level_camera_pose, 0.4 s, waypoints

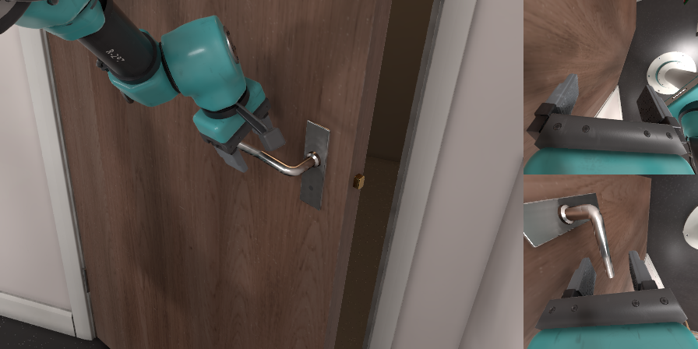R 4 537 804, 33 90 28, -60 43 -67, 54. L -233 386 966, 46 89 4, -55 32 -77, 94. Camera 1581, 3 59 81, 100 -4 0
R501634451533590528440543433054 L442597491546589504445532423094

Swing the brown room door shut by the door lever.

R507644456532590528440543433015
